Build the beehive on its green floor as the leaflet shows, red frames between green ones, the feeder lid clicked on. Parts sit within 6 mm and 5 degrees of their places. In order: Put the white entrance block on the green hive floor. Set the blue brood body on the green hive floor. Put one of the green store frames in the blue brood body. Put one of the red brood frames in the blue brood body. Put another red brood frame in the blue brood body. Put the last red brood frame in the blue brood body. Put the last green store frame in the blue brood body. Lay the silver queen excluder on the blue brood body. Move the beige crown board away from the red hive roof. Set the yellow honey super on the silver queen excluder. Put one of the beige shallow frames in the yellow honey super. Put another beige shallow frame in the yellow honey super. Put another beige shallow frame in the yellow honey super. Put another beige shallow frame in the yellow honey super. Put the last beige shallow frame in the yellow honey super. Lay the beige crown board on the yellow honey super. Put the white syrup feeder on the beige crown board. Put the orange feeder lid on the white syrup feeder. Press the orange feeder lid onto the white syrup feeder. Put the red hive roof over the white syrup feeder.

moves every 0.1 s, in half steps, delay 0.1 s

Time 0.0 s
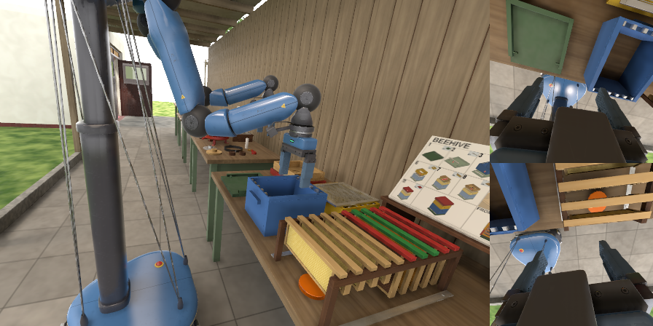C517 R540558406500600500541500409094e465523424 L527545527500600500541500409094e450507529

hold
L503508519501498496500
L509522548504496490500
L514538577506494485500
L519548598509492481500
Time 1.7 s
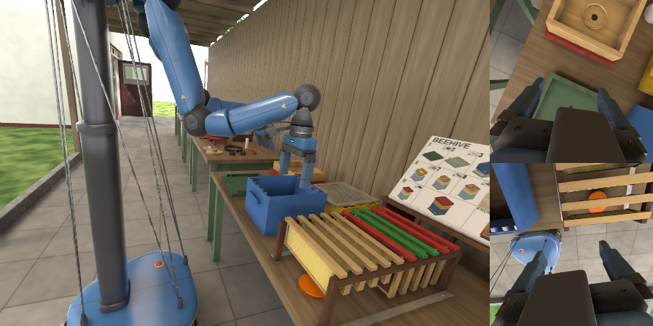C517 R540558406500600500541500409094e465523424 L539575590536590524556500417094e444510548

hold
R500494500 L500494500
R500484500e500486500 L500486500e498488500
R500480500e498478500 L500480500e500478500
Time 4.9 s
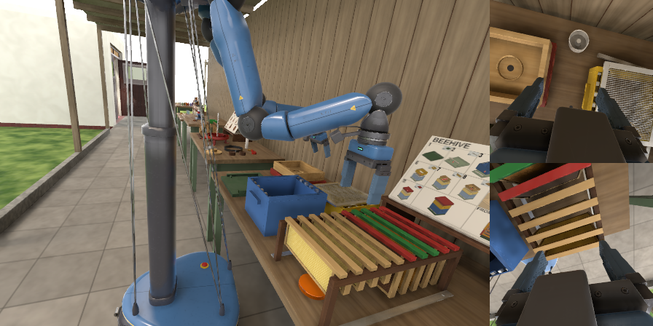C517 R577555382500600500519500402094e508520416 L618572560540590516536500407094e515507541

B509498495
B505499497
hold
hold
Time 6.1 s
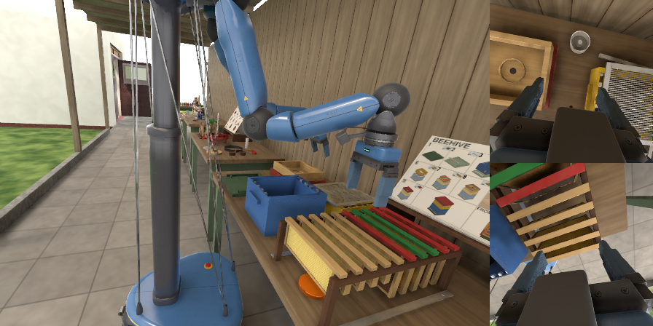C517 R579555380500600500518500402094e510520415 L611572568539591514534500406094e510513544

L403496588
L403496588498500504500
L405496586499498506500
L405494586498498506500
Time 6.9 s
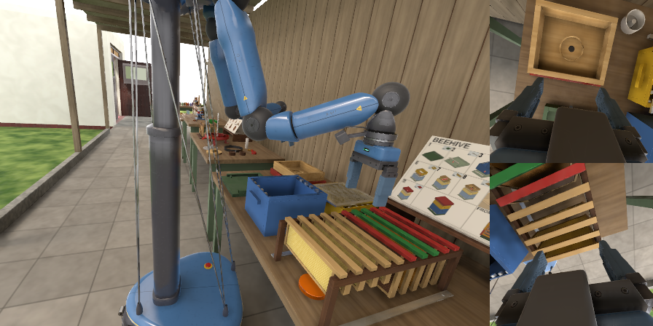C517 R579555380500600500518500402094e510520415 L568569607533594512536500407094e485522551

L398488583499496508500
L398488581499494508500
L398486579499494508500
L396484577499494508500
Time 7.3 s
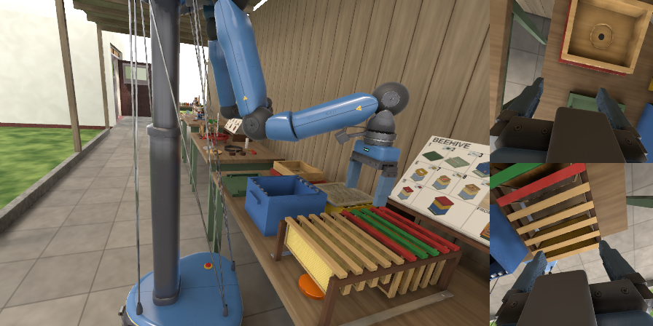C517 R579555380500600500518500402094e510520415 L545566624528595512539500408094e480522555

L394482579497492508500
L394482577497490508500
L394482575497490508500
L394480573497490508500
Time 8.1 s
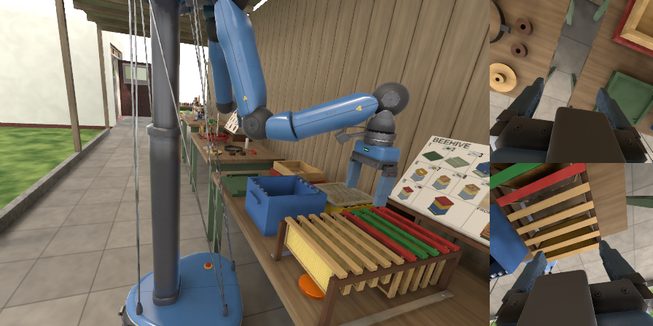C517 R579555380500600500518500402094e510520415 L500558655516598509550500414094e473517571

L391474565495486508500
L389472563495486510500
L389470561495486510500
L389468559495484508500
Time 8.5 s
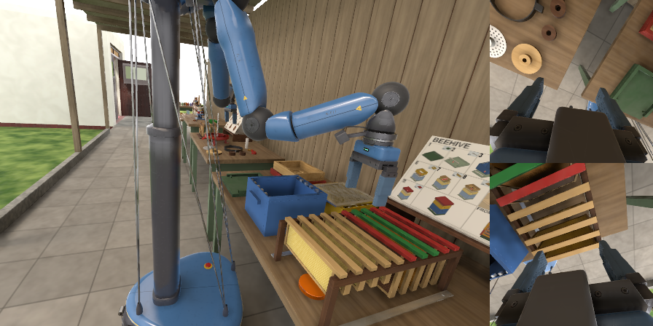C517 R579555380500600500518500402094e510520415 L475552669509599506559500419094e467510585

L388466555495484508500
L392466551493484511500
L411470539493486509500
L436476527497488506500
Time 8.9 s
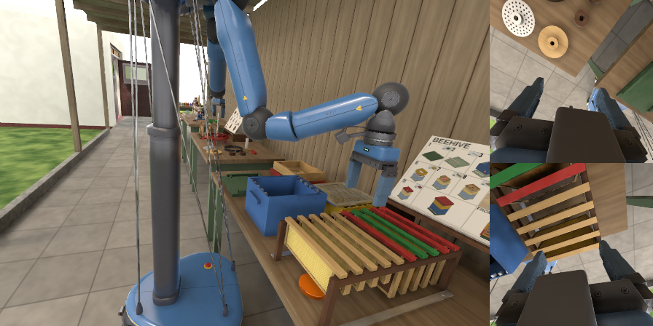C517 R578555380500600500518500402094e510520415 L449544682502600501569499428094e457495603

L467486513
L492494503500498502500
hold
L502500500
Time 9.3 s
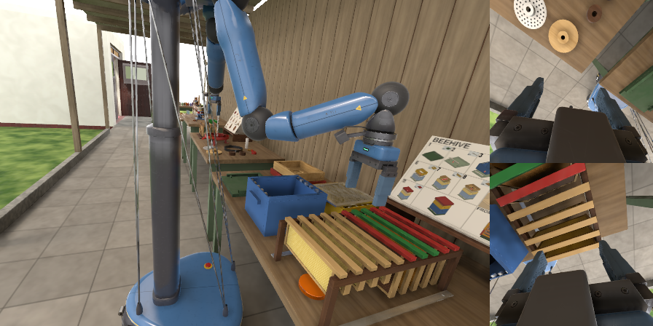C517 R578555380500600500518500402094e510520415 L445542684500600500571500430094e455492605

hold
B499501496
B499501488
B499502479
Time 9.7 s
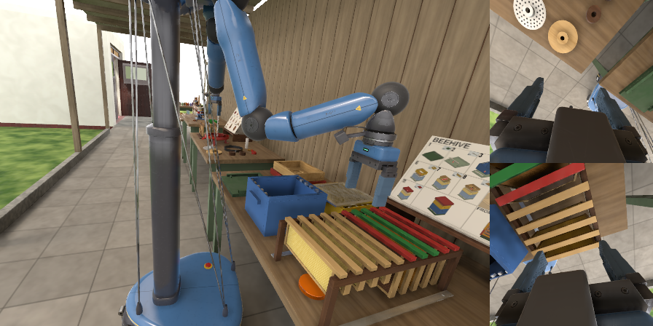C517 R577555379500600500516500401094e509520414 L448543684500600500570500429094e457492605

B498503472
B497504464
B497505457
B497505450
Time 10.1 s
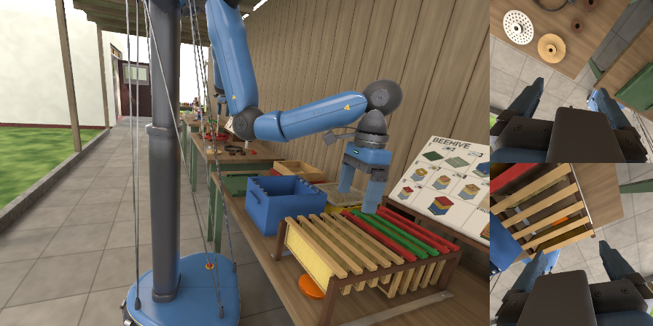C517 R566555369500600500508500400094e503520411 L466542685500600500563500423094e465492605

B497506444
B496507438
B496508433
B496508429
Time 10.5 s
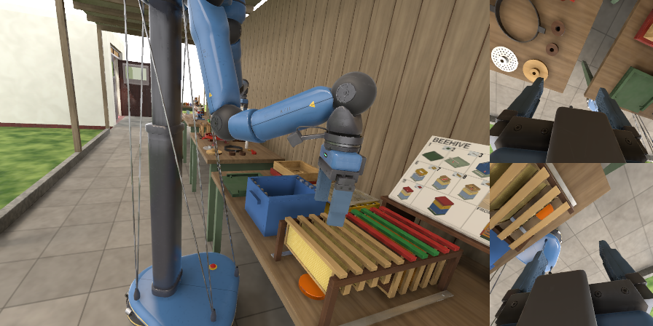C517 R543555353500600500489500401094e489520406 L501543682500600500549500413094e485492604

B496508425
B495508422
B495508421
B495509420
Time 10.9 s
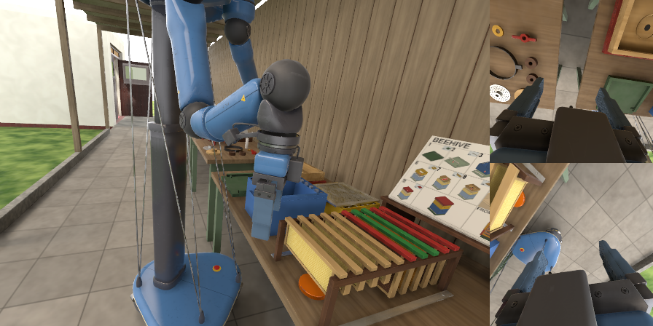C517 R504555338500600500464500407094e464520403 L550543666500600500524500403094e517492594

B496509419
B496509420
B495508422
B495508424
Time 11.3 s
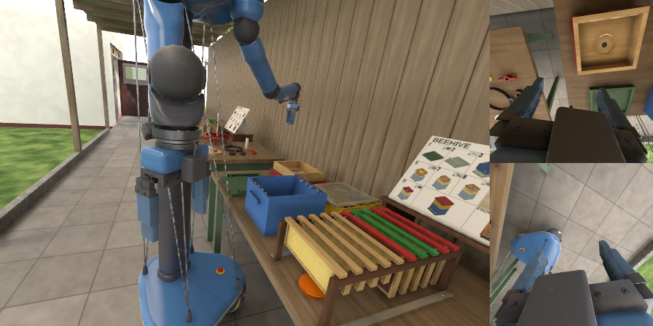C517 R470555333500600500444500417094e448520405 L586542644500600500502500400094e535492582

B496508427
B496508432
B496507436
B496506442
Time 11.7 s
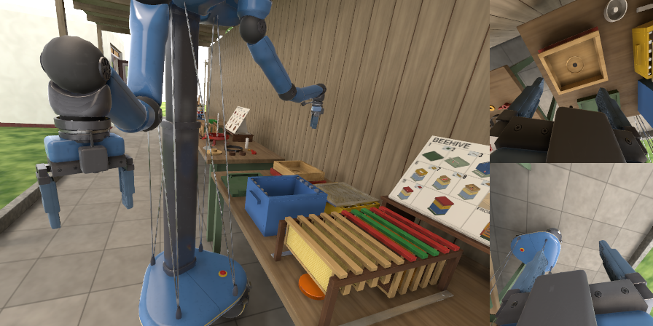C517 R432555337500600500426500433094e425520414 L620542610500600500478500403094e558492560

B497505448
B497505454
B498504461
B498503469
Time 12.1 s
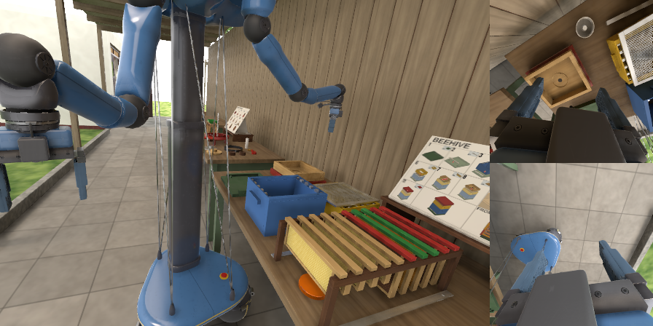C517 R412555343500600500418500443094e417520419 L634542589500600500465500406094e565492549

B499503477
B499502486
B499501494
hold
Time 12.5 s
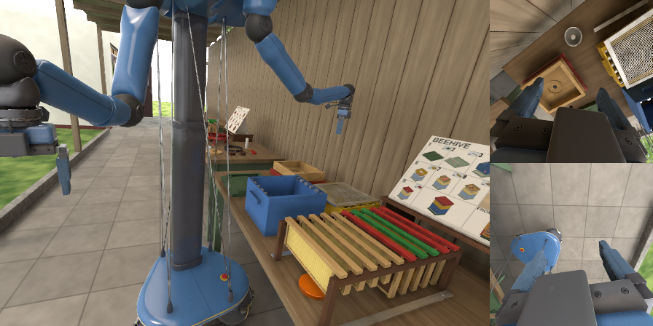C517 R403555347500600500414500449094e411520423 L640543578500600501459500409094e570492541

hold
hold
hold
hold
R500504500 L500504500
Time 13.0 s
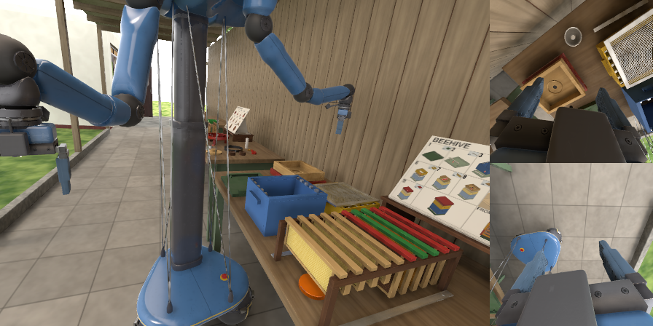C517 R403555347500600500414500449094e411520423 L640542578500600500459500409094e570492541

R500516500e500516500 L500516500e500516500
R500528500e500532500 L500530500e500532500
R500538500e500540500 L500540500e500540500
R500548500e499540502 L500546500e500540500
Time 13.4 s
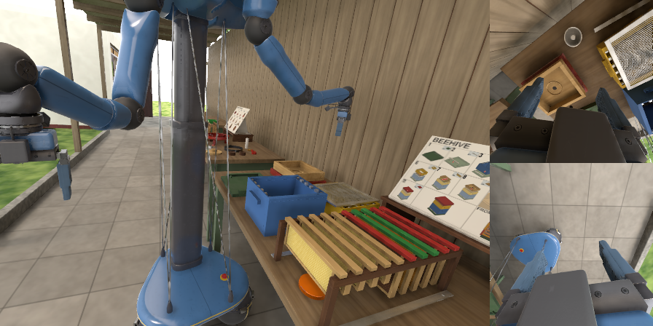C517 R403560347500600500414500449094e411526423 L640548578500600500459500409094e570498541

R500550500e501540502 L500548500e500540500
R500542500e500540500 L500542500e500540500
R500536500e500540500 L500536500e500540500
R500536500e500540500 L498538499e500540500
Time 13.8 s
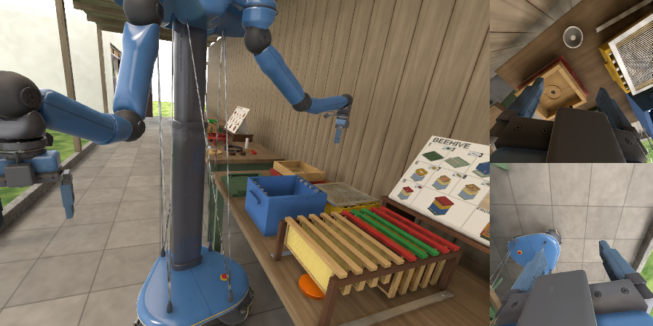C517 R403570347500600500414500449094e411535423 L640558578500600500459500409094e570507541

R500538500e500540500 L498540499e500540500
R500540500e500540500 L500540500e500540500
R500540500e500540500 L500538500e500540500
R500540500e500540500 L500538500e500540500
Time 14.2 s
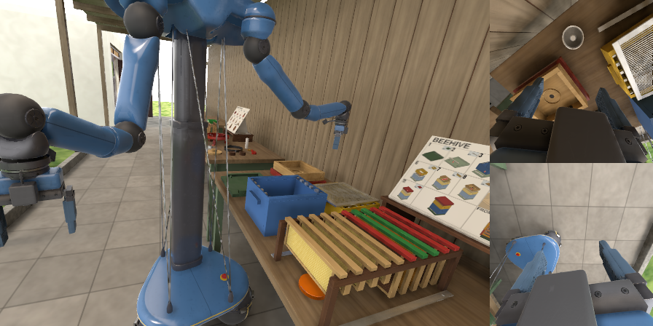C517 R403579347500600500414500449094e411544423 L640567578500600500459500409094e569516541

R498538501e500540500 L500540500e500540500
R498538501e500540500 L499540502e500540500
R500538500e500540500 L499536502e500540500
R500534500e501540498 L500532500e500540500
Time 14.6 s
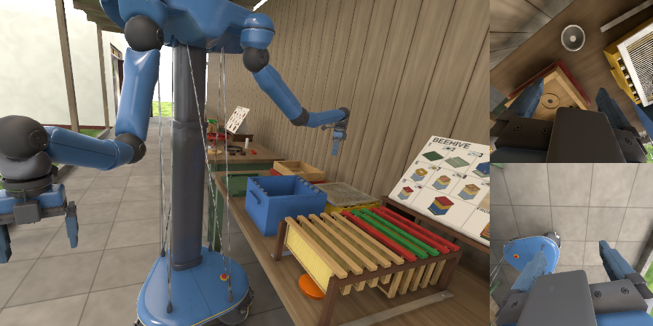C517 R403587347500600500414500449094e411551424 L640575578500600500459500409094e569523541

R500524500e499536496 L500524500e502536501
R500512500e499520498 L500512500e502520501
hold
hold
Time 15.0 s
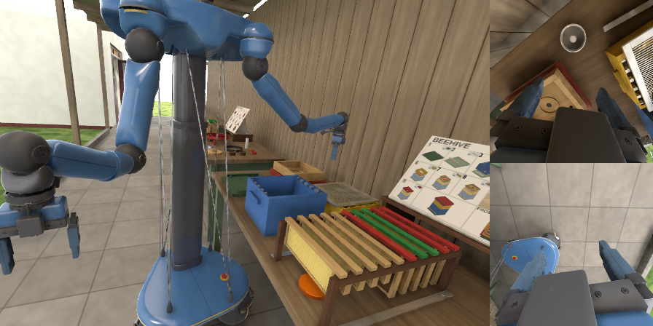C517 R403592347500600500414500449094e411558423 L640580578500600500459500409094e570530542

hold
hold
L519472497502504494460
L541444493502508486460
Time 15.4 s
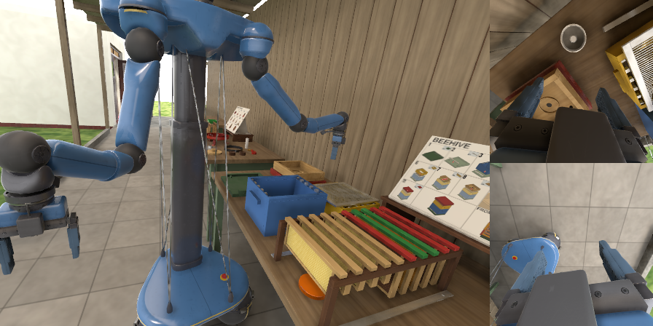C517 R403592347500600500414500449094e411558423 L640580579500600500459500409094e570530542

L572436479499516475460
L596440463495526467500
L594442441486538467460
L579444420479546473460
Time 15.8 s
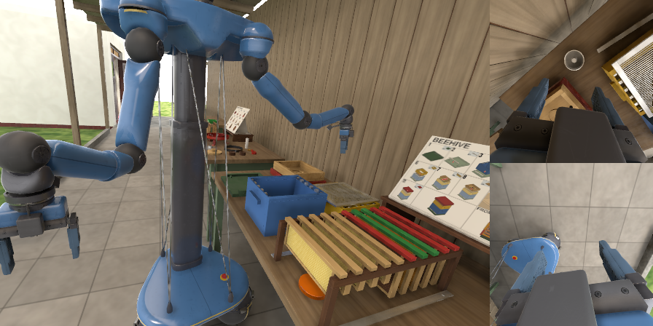C517 R403593347500600500414500449094e411558423 L655567574517598498449507414070e574524541

L551446408475552485500
L523448403474554497500
L497452401475554507500
L478456409479552515500
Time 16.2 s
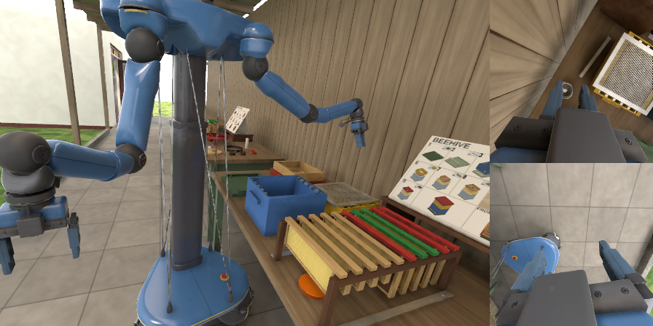C517 R403593347500600500414500449094e411558423 L667555555523593473421502439030e581515540

L473464426485542517500
L475474449492530514500
L483486472495516509500
hold
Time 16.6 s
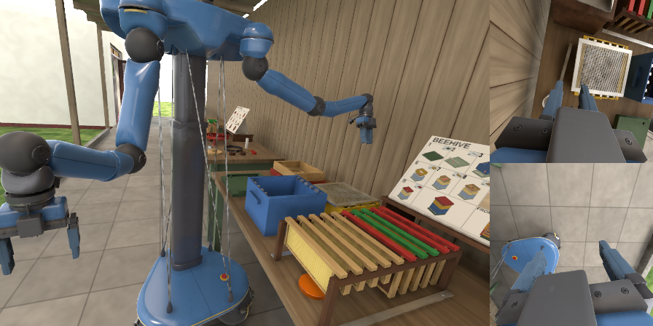C517 R403593347500600500414500449094e411558423 L662547538502591458406487467030e587507537

L499500502500502500500
L499500502
hold
hold
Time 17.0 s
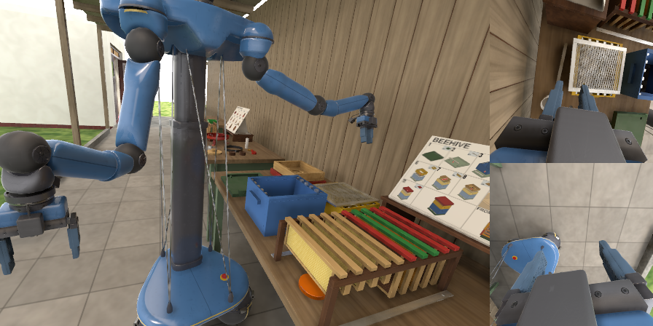C517 R403593347500600500414500449094e411558423 L661547537499591457406485470030e587506536

hold
R500504500 L500504500
R500512500e500514500 L499512502e500512500
R500522500e501526498 L499522502e500524500
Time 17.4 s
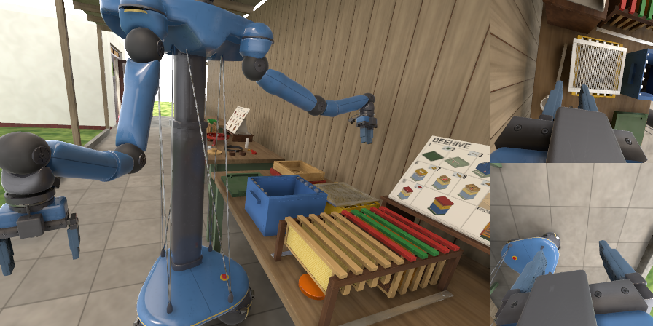C517 R403593347500600500414500449094e411558423 L661547537500591458406485470030e587506536

R500528500e501532498 L500528500e500532500
R500536500e500536500 L501534498e500536500
R500544500e499540502 L500544500e500542500
R500552500e499542502 L500552500e498544499
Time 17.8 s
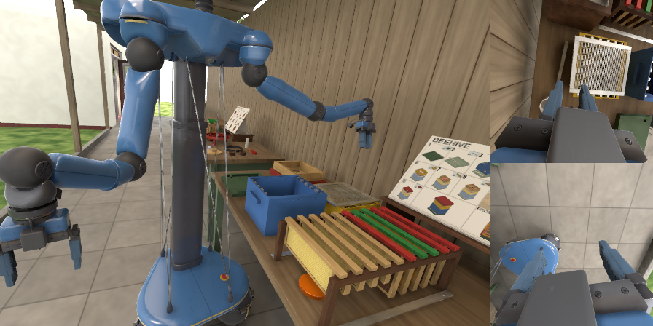C517 R403602347500600500414500449094e411567423 L661556537500591458406485470030e587515536

R500546500e499542502 L500546500e500542500
R500542500e500540500 L500542500e500542500
R500540500e500540500 L500540500e500540500
R500536500e500540500 L500538500e500540500
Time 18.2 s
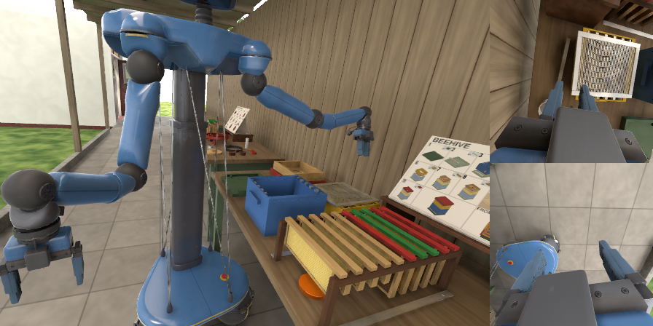C517 R403613347500600500414500449094e411576424 L661567537499591457406485470030e587525536

R500536500e500540500 L500538500e500540500
R498540499e500540500 L500540500e500540500
R498540499e500540500 L499540502e500540500
R500540500e500540500 L499540502e499540502
